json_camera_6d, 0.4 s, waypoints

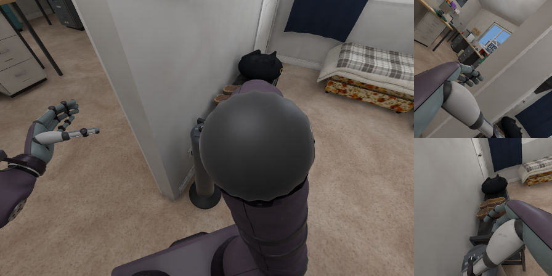R 36 -96 738, -64 0 77, 62 -60 51, 74, tips 15 -19 139, 14 104 141, 7 35 80, -9 32 70, -22 31 62. L -342 -57 503, 68 -52 52, 73 59 -36, 114, tips 15 24 137, 21 -109 141, 4 -109 141, -13 -110 136, -28 -111 118. Camera 1345, 0 -65 -76
{"right": {"position": [0.036, -0.096, 0.738], "rotation": [-0.463, -0.799, -0.384, 0.618, -0.602, 0.507], "gripper": 0.074, "thumb": [0.015, -0.019, 0.139], "index": [0.014, 0.104, 0.141], "middle": [0.007, 0.035, 0.080], "ring": [-0.009, 0.032, 0.070], "little": [-0.022, 0.031, 0.062]}, "left": {"position": [-0.342, -0.057, 0.503], "rotation": [0.114, -0.622, -0.775, 0.725, 0.585, -0.363], "gripper": 0.114, "thumb": [0.015, 0.024, 0.137], "index": [0.021, -0.109, 0.141], "middle": [0.004, -0.109, 0.141], "ring": [-0.013, -0.110, 0.136], "little": [-0.028, -0.111, 0.118]}}

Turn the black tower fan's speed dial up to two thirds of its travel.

{"right": {"position": [0.046, -0.098, 0.729], "rotation": [-0.452, -0.798, -0.399, 0.611, -0.603, 0.513], "gripper": 0.074, "thumb": [0.015, -0.019, 0.139], "index": [0.015, 0.104, 0.141], "middle": [0.007, 0.035, 0.079], "ring": [-0.009, 0.032, 0.070], "little": [-0.022, 0.032, 0.062]}, "left": {"position": [-0.343, -0.057, 0.503], "rotation": [0.114, -0.622, -0.775, 0.726, 0.585, -0.362], "gripper": 0.114, "thumb": [0.015, 0.024, 0.137], "index": [0.021, -0.109, 0.141], "middle": [0.004, -0.109, 0.141], "ring": [-0.013, -0.110, 0.136], "little": [-0.028, -0.111, 0.118]}}
